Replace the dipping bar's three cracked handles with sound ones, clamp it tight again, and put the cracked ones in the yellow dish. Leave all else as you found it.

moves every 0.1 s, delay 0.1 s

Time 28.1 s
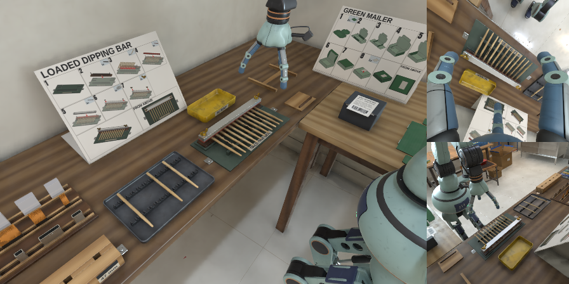C543 R545603440500600499438500421142t500418647i571541647m429541647e595499382

hold
B502502501
B505508503
B510515505
B515522508
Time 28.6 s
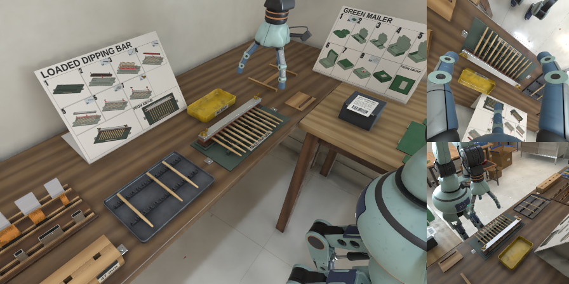C543 R543603439500600499439499421142t500418647i571541647m429541647e593499381

B519528510
B522531511
B523533511
B521532511
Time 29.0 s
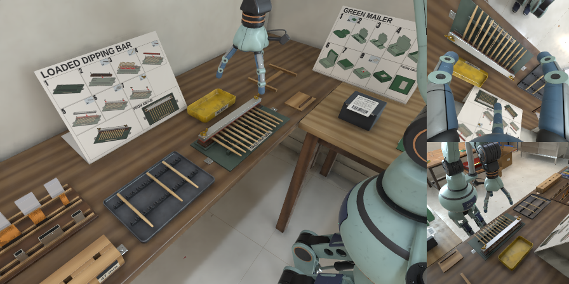C543 R525603432500600499441500419142t500418647i571541647m429541647e579499376

B519528510
B516523509
B512517507
B506510504
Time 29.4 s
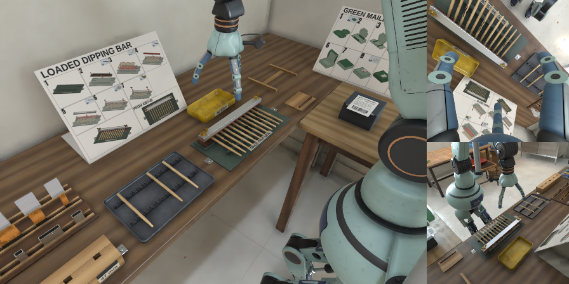C543 R509603424500600500443500418142t500418647i571541647m429541647e564499370

hold
hold
hold
hold
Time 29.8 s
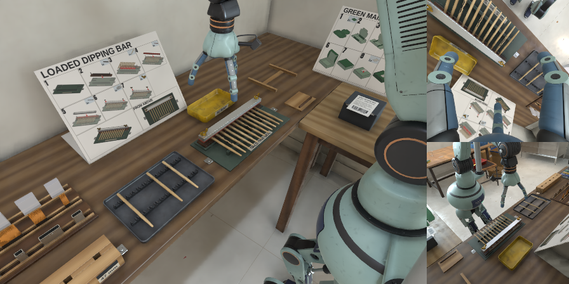C543 R508603423500600499444500417142t500418647i571541647m429541647e561499369

hold
hold
hold
R500502500
R500507500e500507500
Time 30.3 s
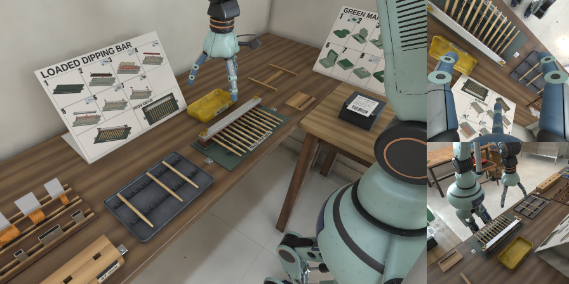C543 R508603423500600499444500417142t500418647i571541647m429541647e561499369

R501515499e501516499
R501521499e500522499
R500524500e499523501
R499524501e499522501
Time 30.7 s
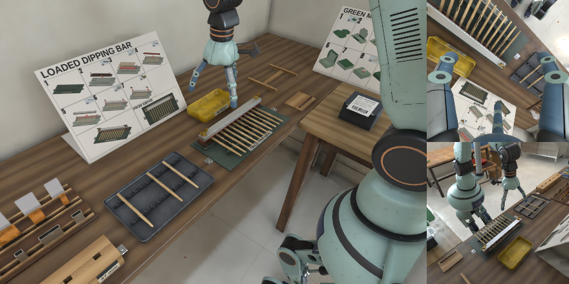C543 R508610423500600499444500417142t500418647i571541647m429541647e561505369

R499521501e500520500
R500519500e500520500
R500519500e500520500
R500519500e500520500
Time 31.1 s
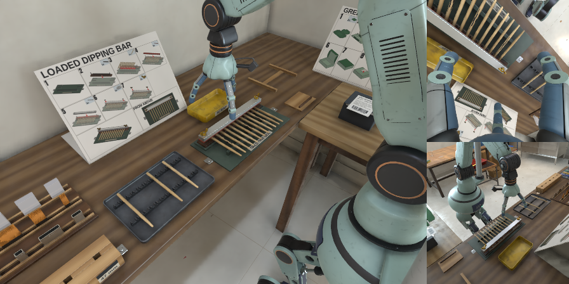C543 R508620423500600499444500417142t500418647i571541647m429541647e561514369

R500516501e501519499
R500510500e502515498
hold
hold
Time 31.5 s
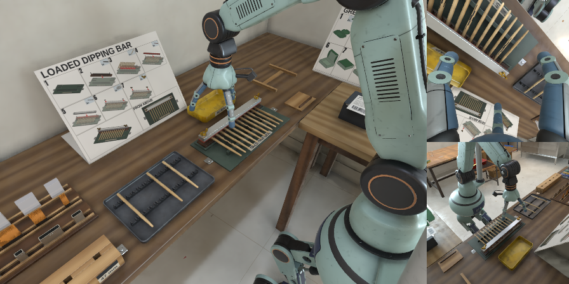C543 R508626423500600499444500417142t500418647i571541647m429541647e561522369

hold
hold
hold
R499501500500510500500t500503501i497498501m503498501
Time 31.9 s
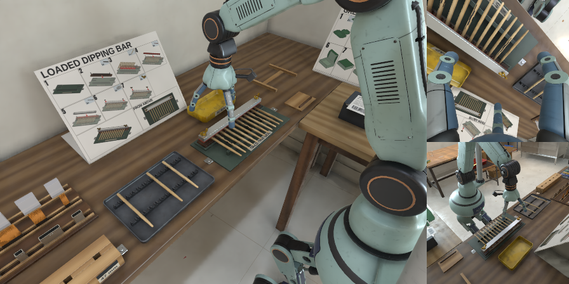C543 R508626423500600499444500417142t500418647i571541647m429541647e561523369

R498502499500522500500t500512504i485491505m515492505
R497504498500536500500t500508500i496498500m504498500
R496505498500547500500t500507498i494497498m506497498
R495505498500552500500t500505497i497498497m503498497
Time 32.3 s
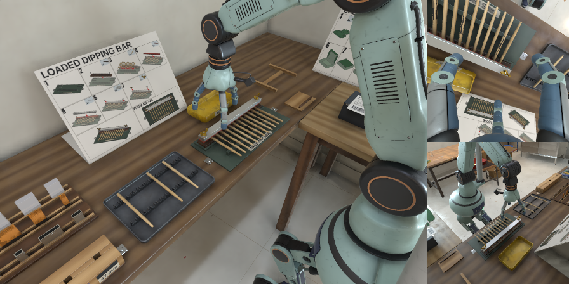C543 R507627423500600500420500440128t500427649i562535650m438536650e561523369

R495504498500554500500t500506499i494496498m506496498
R495505498500554500500t500508500i491495499m509495499
R495505498500554501500t500508500i490495500m510494500
R495505498500554501500t500507500i489494500m511494500
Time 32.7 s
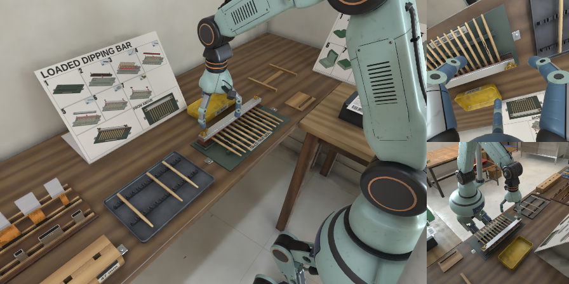C543 R505629422501600500401501517114t500434647i556532647m444532647e559524370

R495505497500553500500t500506500i489494500m511494500
R495505497500553500500t500506500i490494500m510494500
R496505498500554500500t500507500i490494500m510494500
R496504498500554501500t500508500i490494500m510494500
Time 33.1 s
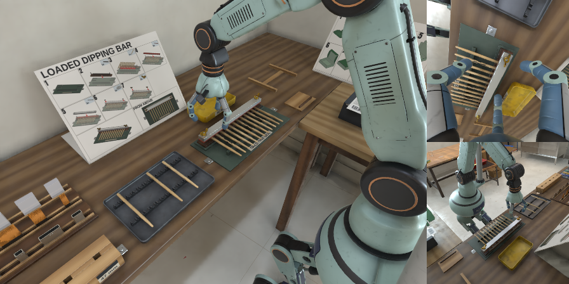C543 R502632421500600500445500584089t500442647i543525646m457525646e557525370

R495504498500554501500t500509500i490494500m510494500
R495505498500553500500t500509500i490494500m510494500
R495505498500554500500t500512500i490494500m510494500
R495505498500553501500t500512500i490494500m510494500
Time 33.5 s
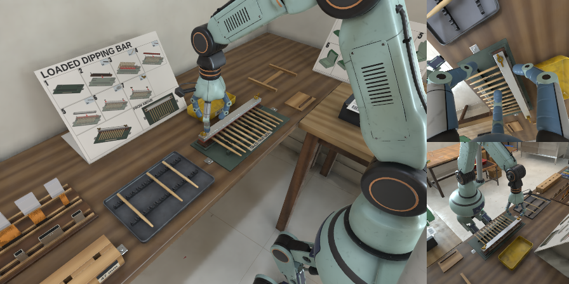C543 R500634420500600500525500597065t500453647i532519647m468518647e556526371

R496504498500551501500t500512500i490494500m510494500
R497503498500541500500t500512500i490494500m510494500
R498502498500528500500t500512500i495497500m505498500
R499502499500514500500t500512500i496498500m504498500
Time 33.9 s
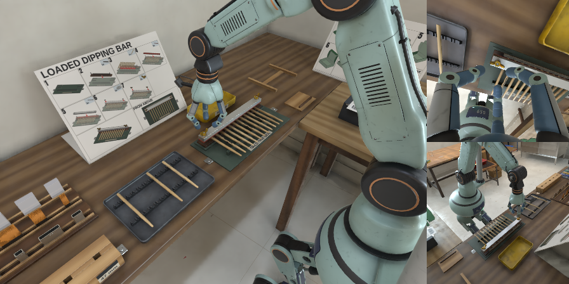C543 R498635419500600500583500555037t500468647i521512647m479512647e555527371

R499501500500504500500t500504498i493496497m507496497
Rt500512495i482490491m518489491
R500500500t500504499i495497498m504497498
Rt500513496i488493494m511493494
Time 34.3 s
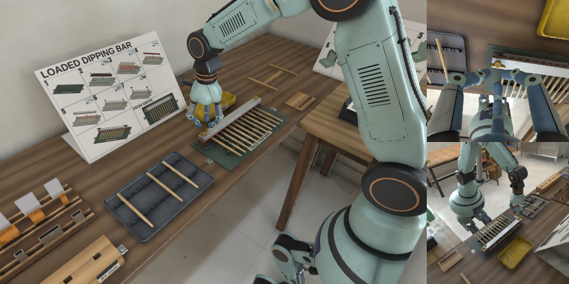C543 R498636419500600500590500544016t500479645i512507644m488507644e554527371

Rt500498503i509506505m491506505
hold
hold
R498505504
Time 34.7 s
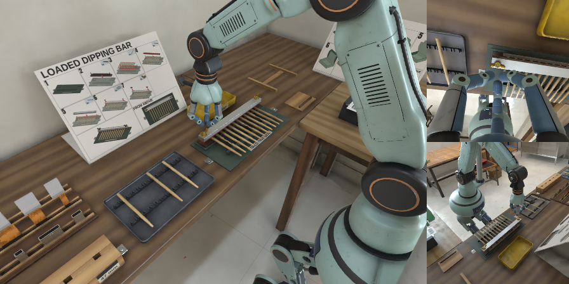C543 R498636419500600500590500544013t500483645i512507645m488507645e554527371

R497511508
R496516509i501500500
R497517507
R499516503
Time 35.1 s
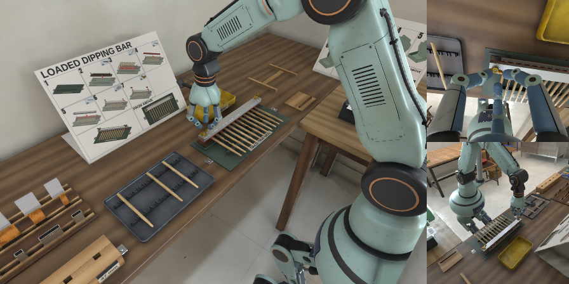C543 R497640422500600500590500544021t500481647i516510647m484509647e552529374

R500514501
R500508500
R500502500500498500500
R499500500500487500500
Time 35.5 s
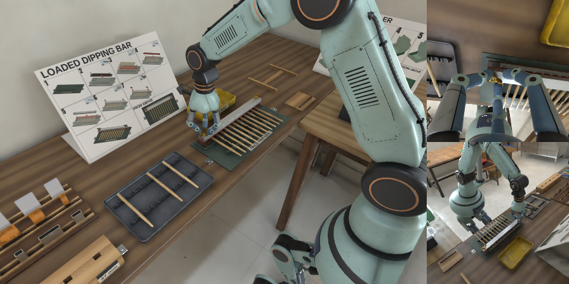C543 R497646423500600500590500544021t500481647i516509647m484509647e549532376

R498500500501475500500
R497500499501469500500
R497500499500468500500
R498500499500466500500
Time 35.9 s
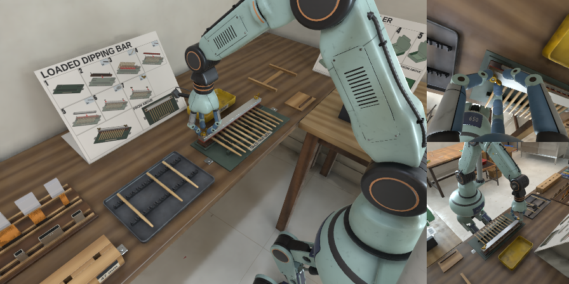C543 R496646422500600500571500570021t500481647i516509647m484510647e549532376

R498500498500463500500
R498500498500461500500
R498500497500458499500
R498500497500454499500m501500499
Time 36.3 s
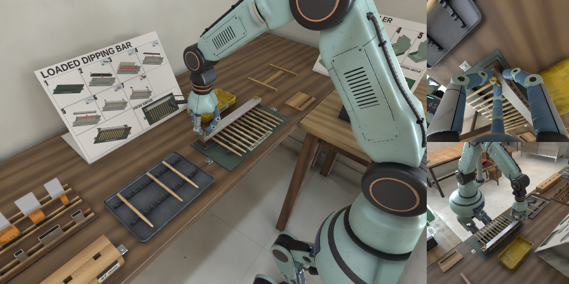C543 R495646422500600500523500597022t500481647i516509647m483509647e549532376

R499500496500450500500
R500500496500447500500
R500500496500447500500
R501500496500446499500m502500500
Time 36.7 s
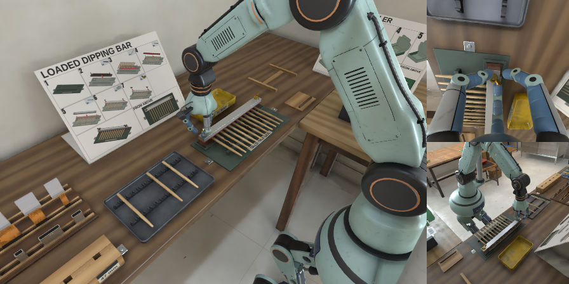C543 R494646420500600500451500587022t500481647i516509647m483509646e549532375

R502500497500447499500
R503500497500447500500t500499500
R503500498500447500500
R504500499500446500500
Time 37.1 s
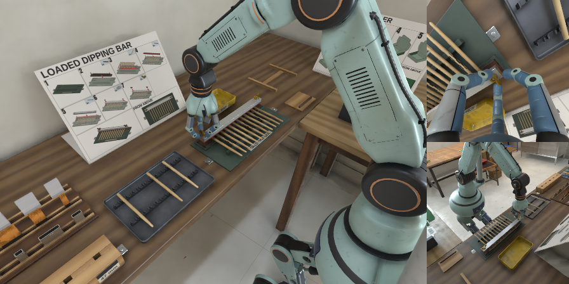C543 R495646418500600500403500524021t500481646i516509647m484510647e549531374

R504500499500447499500
R505500500500447499500
R504500501500447500500m499500500
R504500502500447500500
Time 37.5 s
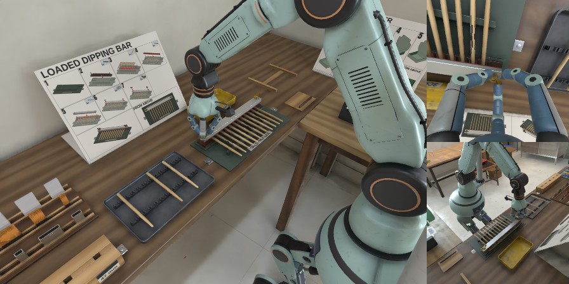C543 R497646418500600500416500446021t500481646i516509647m484510647e550530374

R504500502501447500500
R503500503501447500500t500499501m501500500
R502500503500447499500
R501500504500447499500
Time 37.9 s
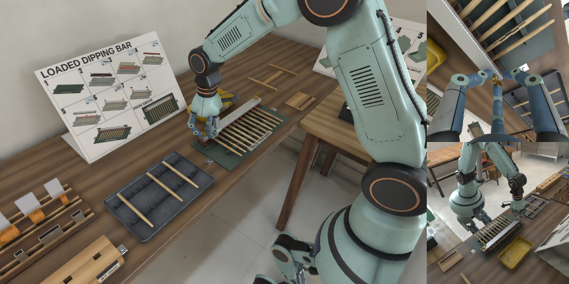C543 R498646419500600500481500402022t500481646i516509647m482510647e551530374

R501500504500454500500t500497500i502501500m500501499
R500500501500489500500t500496500m499501499
R499500498500523500500
R500500498500523500500i501501500
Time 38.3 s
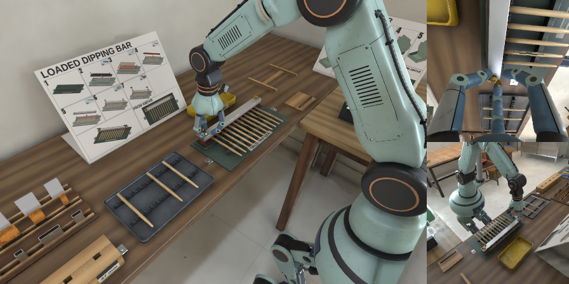C543 R499646420500600500534500406025t500479647i517510647m482510646e551530374

R500500499t500501500
hold
hold
R500493500
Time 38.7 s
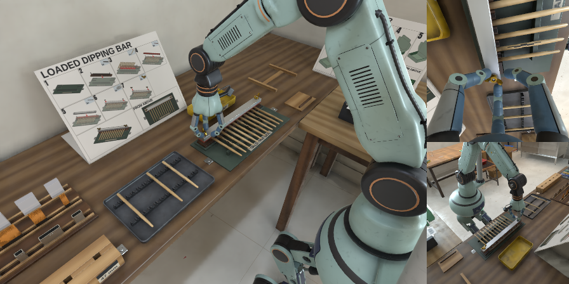C543 R499646419500600500514500401027t500478647i518511647m482511646e551530374

R501485500500502500500
R503478503500509500500
R506476507500519500500
R511483513500534500500
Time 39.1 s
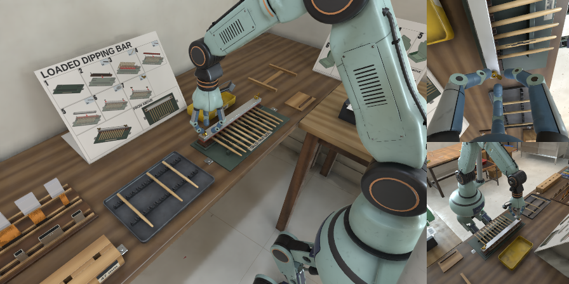C543 R499640420500600500508500400026t500479647i518511647m482511646e553528372

R515494517500547500500
R516500519500553500500
R516500518500553500500
R517500518500553500500
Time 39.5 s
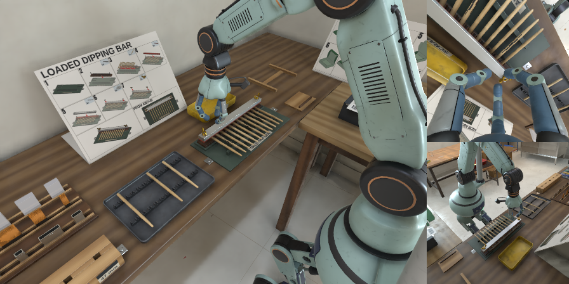C543 R505636426500600500446500416026t500479647i518511647m482511646e557527373

R517500519500553500500
R517500519500554500500
R517500519500554500500t500501500i499499500
R517500519500554500500t500504498i495497498m504497498
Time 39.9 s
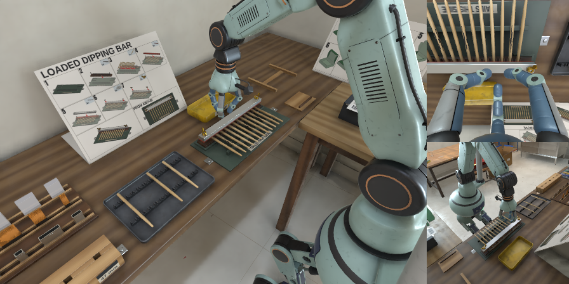C543 R513635435500600500402500482026t500479647i518511647m482511646e558527376

R516501518500553500500t500501500i499500500m501499501
R516500518500553500500m500500501
R517500519500553500500i501500501
R517500519501553500500i501500500
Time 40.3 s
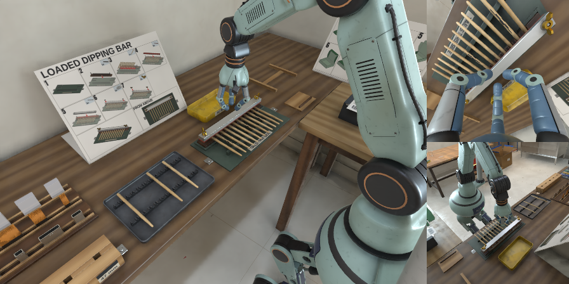C543 R520635443500600500420500560023t500480646i516510646m483510646e560528380

R517500519501554500500i501500500
R516500518500554500500
R516500518500553500500t500501500
R517500519500554500500
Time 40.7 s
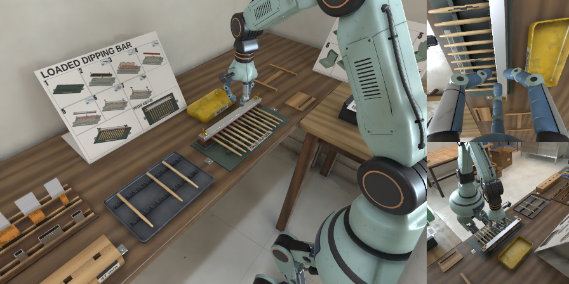C543 R528635451500600500489500599024t500480647i517510646m483510647e562529384

R517500519501553500500
R517500519501554500500
R516500519500553500500t500501500m501499500
R516500518500553500500t500501500i499500500
